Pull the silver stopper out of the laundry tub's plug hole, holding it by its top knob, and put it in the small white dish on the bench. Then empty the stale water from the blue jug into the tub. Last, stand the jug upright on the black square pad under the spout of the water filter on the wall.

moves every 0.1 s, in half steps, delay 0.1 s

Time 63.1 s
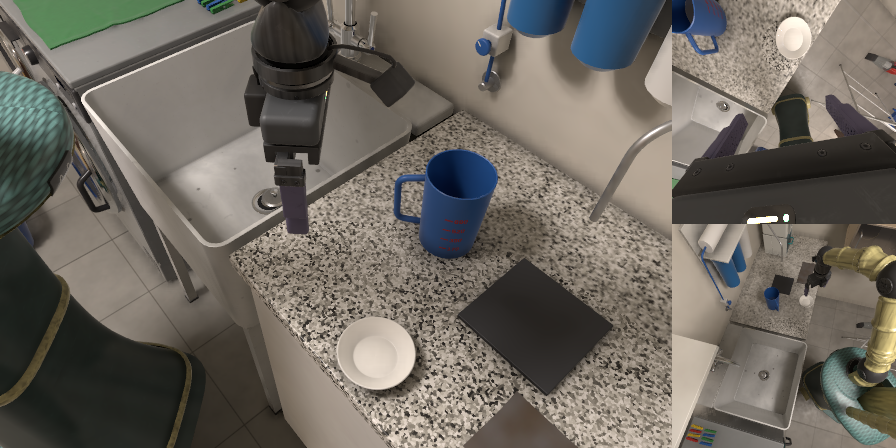C551 R489601343500600500491500400110e421503353

hold
R500504500
R500514500e500516500
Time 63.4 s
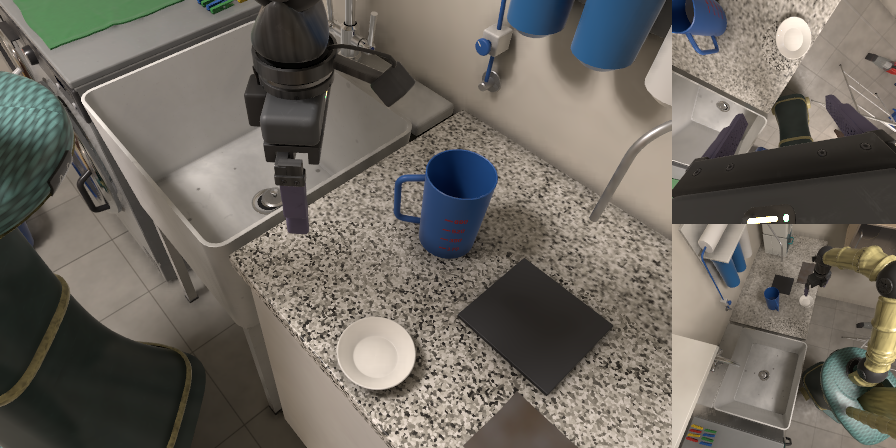C551 R489601343500600500491500400110e421503353

R500530500e498532501
R500542500e500542500
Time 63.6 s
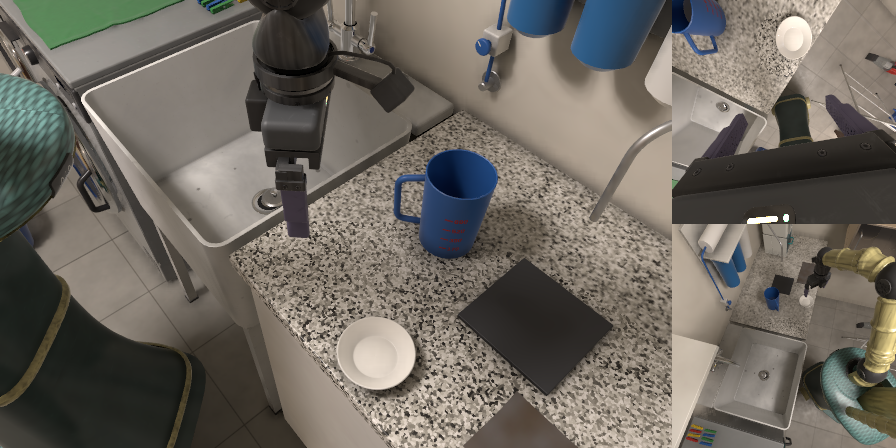C551 R489605343500600500491500400110e421506353

R500552500e504544499
R497548499e502542499
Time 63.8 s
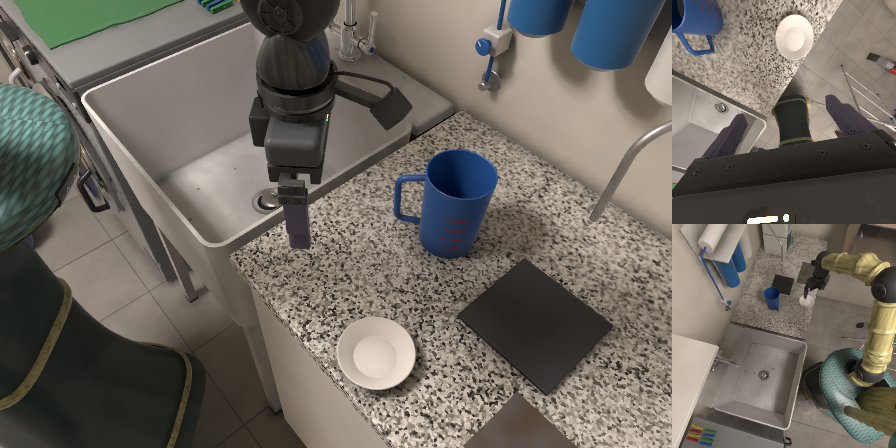C551 R489610343500600500491500400110e422511353

R499544498e500542500
R500540500e500542500
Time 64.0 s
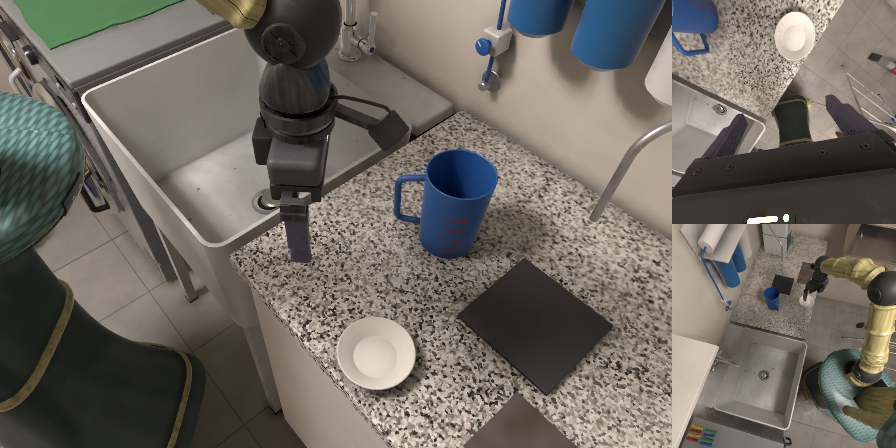C551 R489615343500600500491500400110e422515353

R500542500e500542500
R500538500e498540501
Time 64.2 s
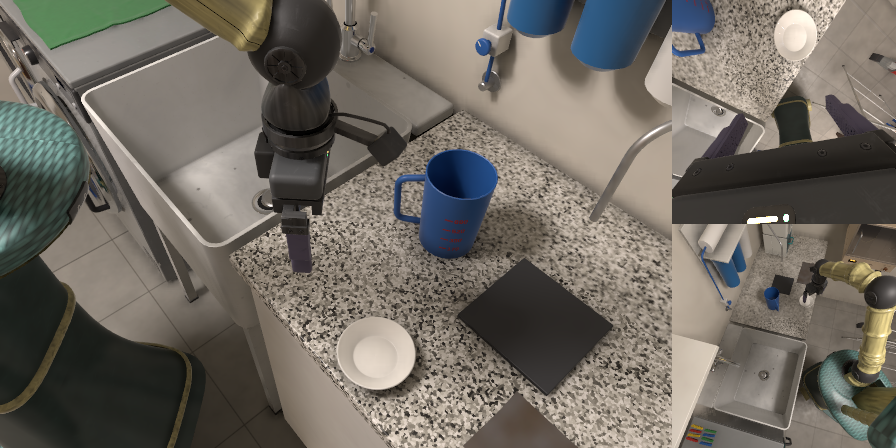C551 R489620343500600500491500400110e422520353

R500540500e500542500
R500540500e500542500
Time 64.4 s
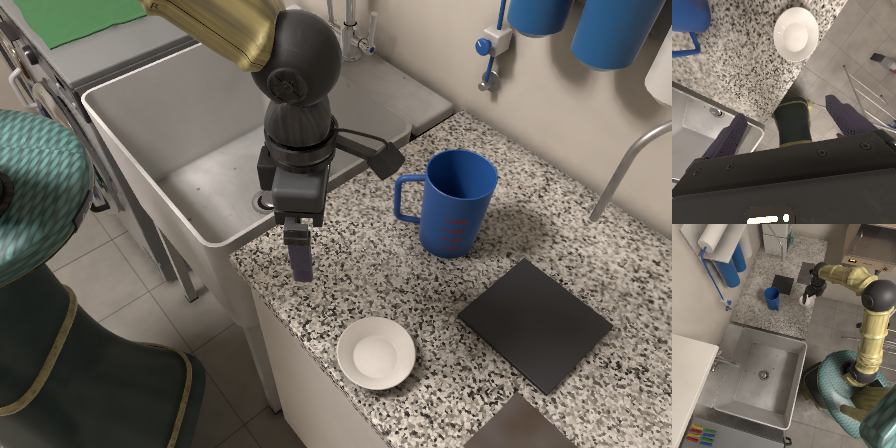C551 R489624343500600500491500400110e422525353

R500538500e498540501
R500528500e494536502
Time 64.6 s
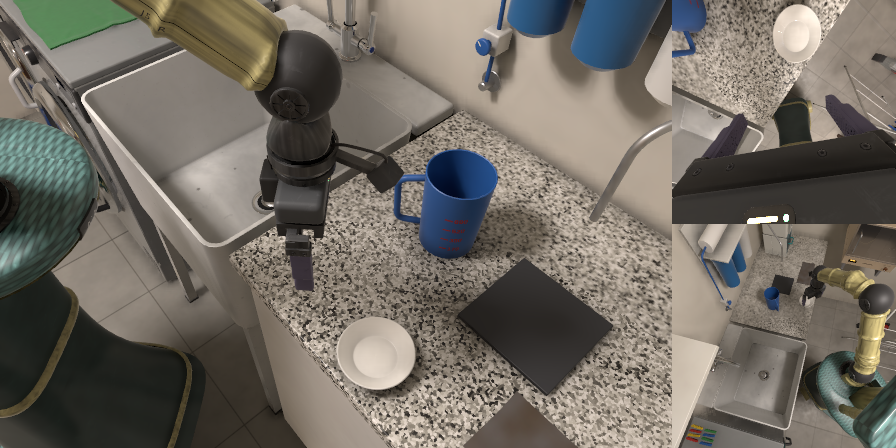C551 R489629343500600500491500400110e422529353

R498512501e494522502
hold
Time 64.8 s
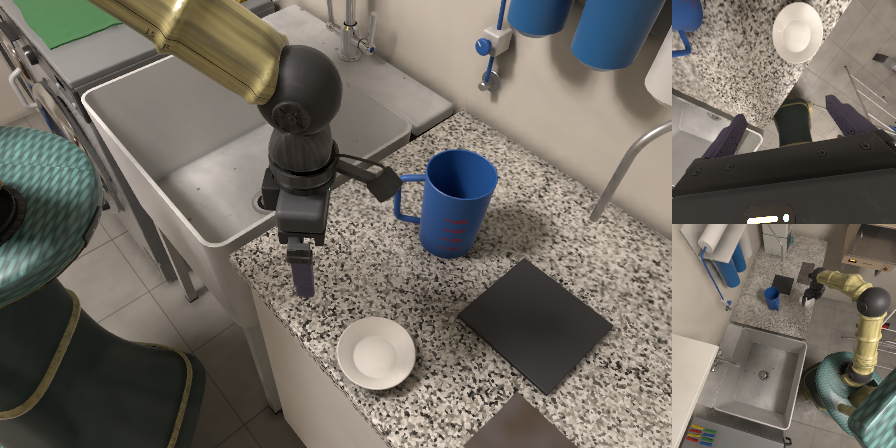C551 R489630343500600500491500400110e421532353

hold
hold
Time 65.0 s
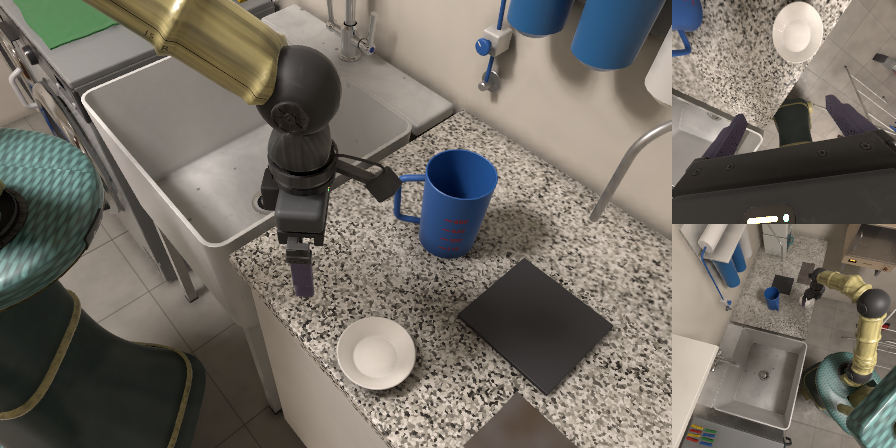C551 R489630343500600500491500400110e421532353

hold
R499504509
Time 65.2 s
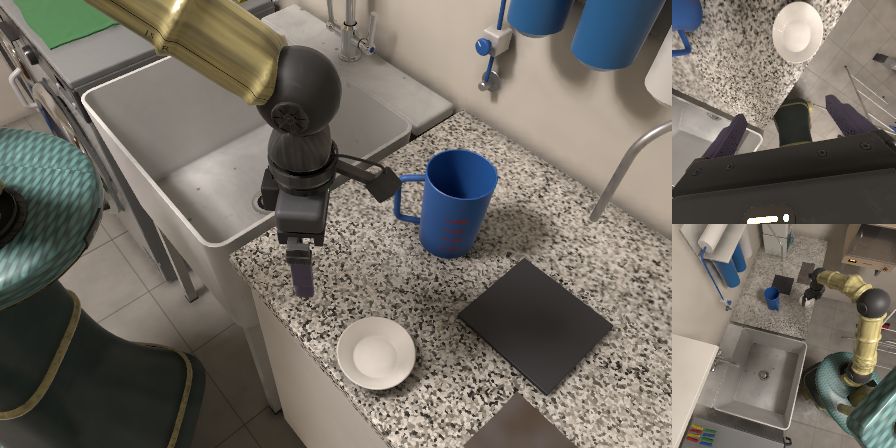C551 R489630343500600500491500400110e421532353

R494508519500498500495
R491516537
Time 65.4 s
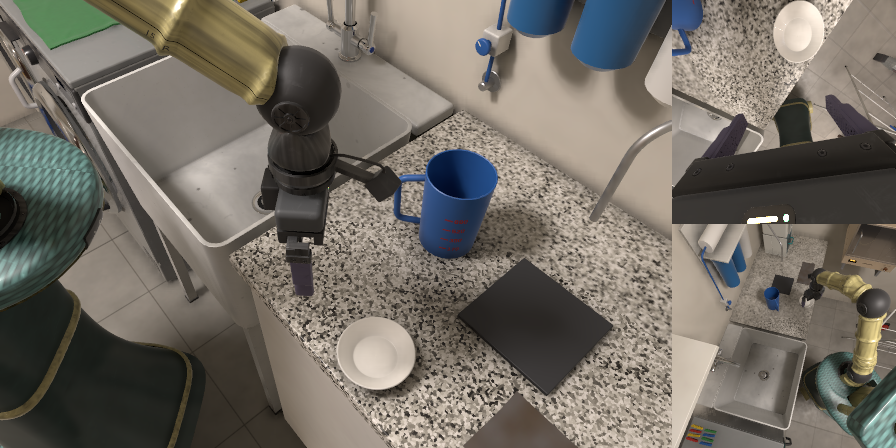C551 R488631345500600500491500400105e421532354

R488522553500496500493
R482530572500494500500
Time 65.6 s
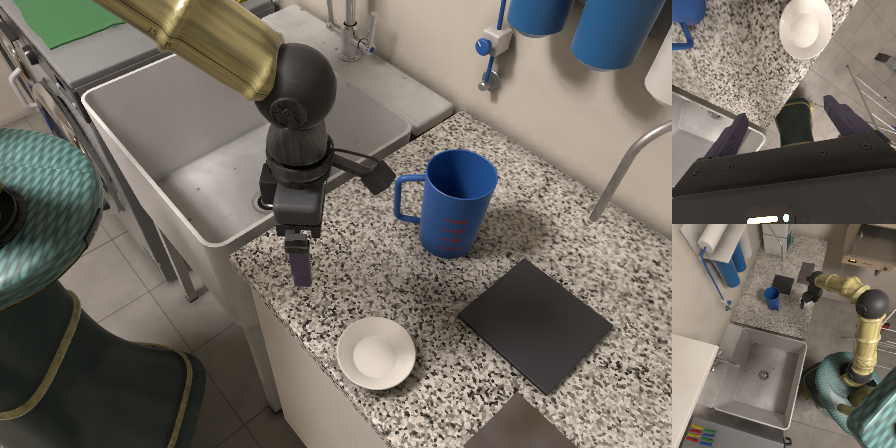C551 R487633350499600500492500400098e421531356

R480534583500494500494
R477538592500494500500
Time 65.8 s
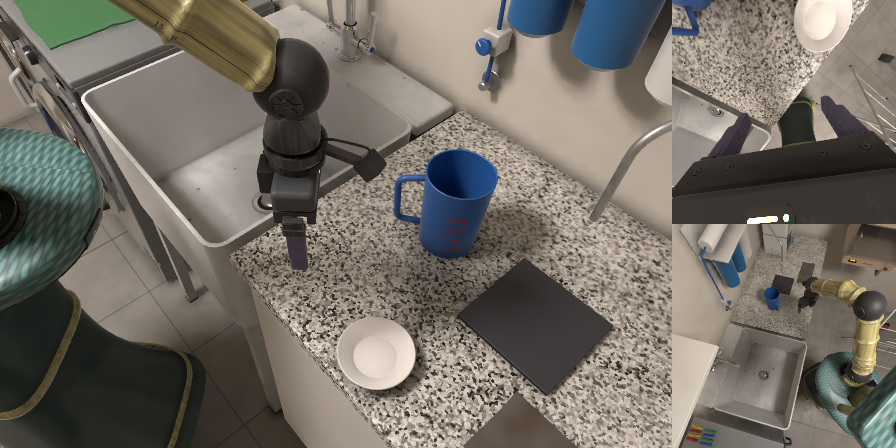C551 R485637359500600500495500400092e421531360

R477540594500492500493
R475540595500492500500
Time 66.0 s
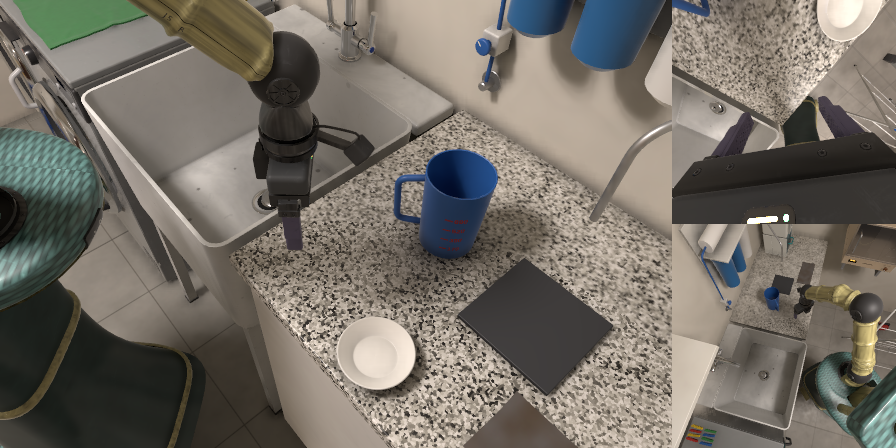C551 R482642369500600500497500400085e422532364

R475540595500494500493
R477540594502494499500
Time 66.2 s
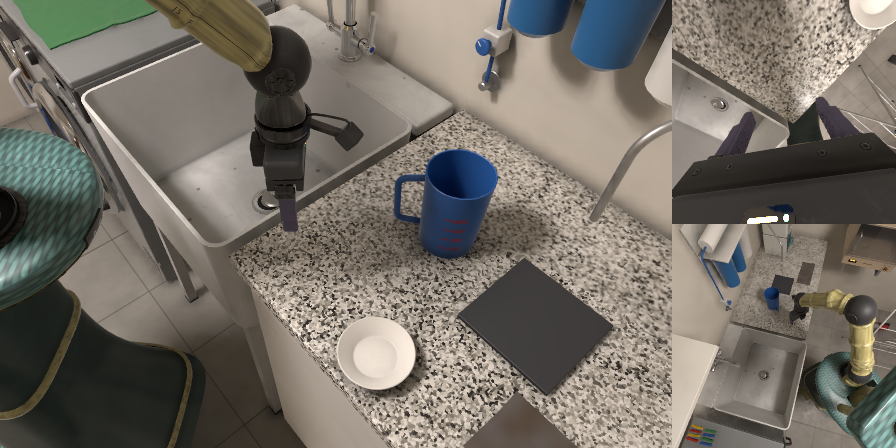C551 R479646380500600499500499400078e423532369

R477540594502492499493
R477540594500492500500
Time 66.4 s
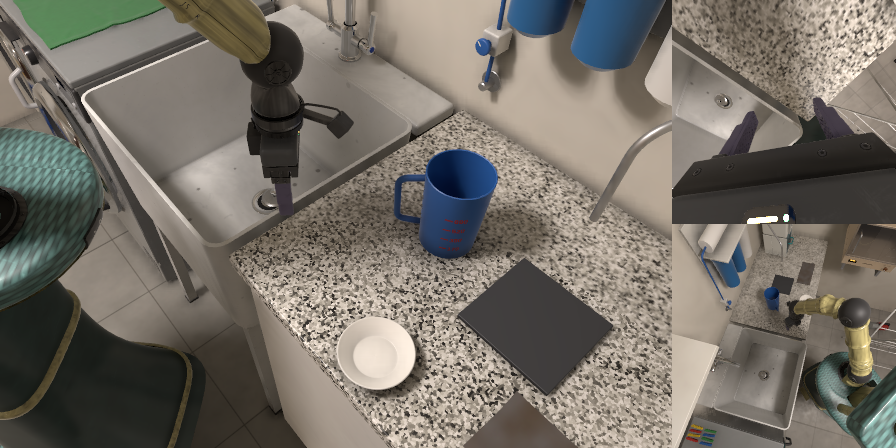C551 R477650390500600500503500400071e425534374

R475540595500494500494
R475540595500494500500
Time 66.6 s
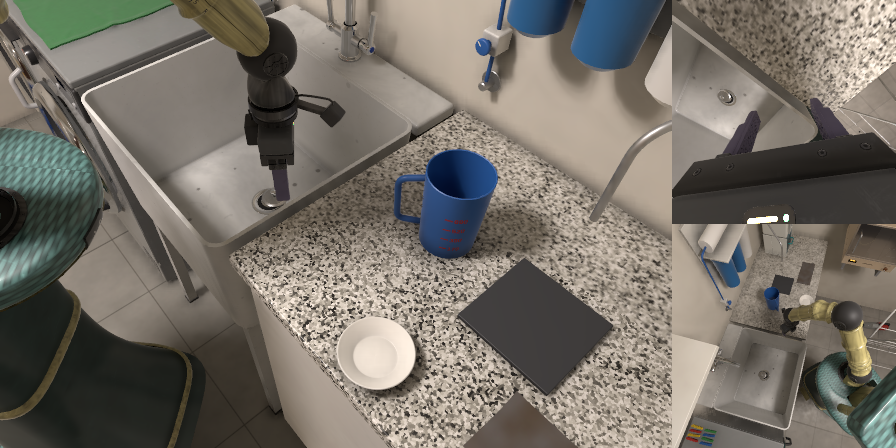C551 R474655400500600500505500400065e426536380

R477540594502492499493
R478540596502492499500
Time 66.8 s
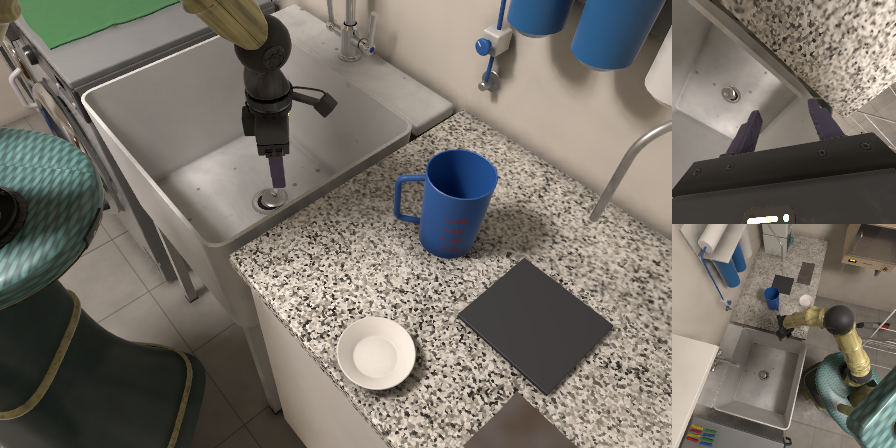C551 R471659411500600500508500400058e428539387

R477540594500494500494
R475540593500494500500
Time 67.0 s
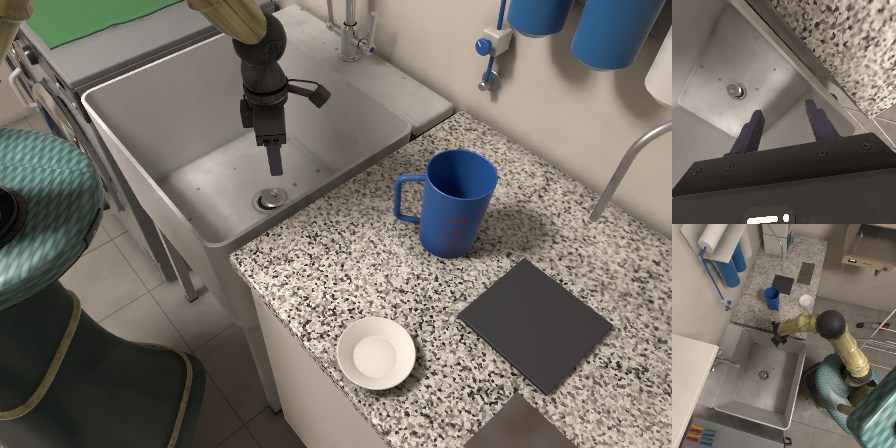C551 R469664421500600500510500401052e429542394

R477542592502492499495
R478550586502492499500
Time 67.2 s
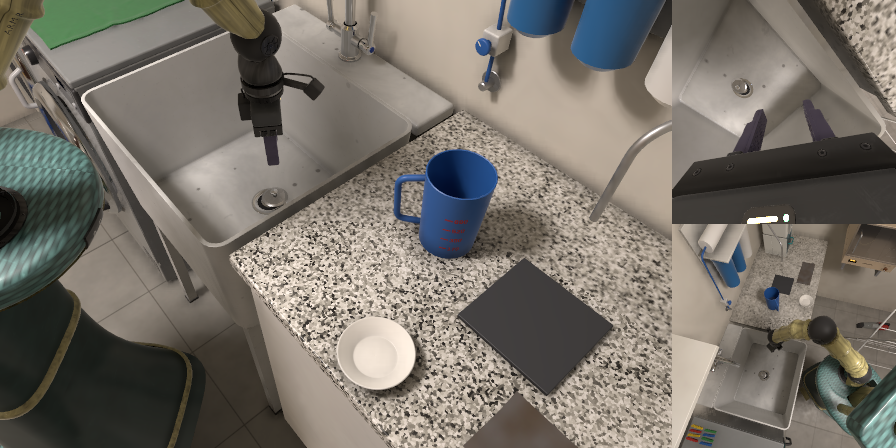C551 R466668431500600500513500401047e429546401

R482558576500494500500
R483570569500494500500
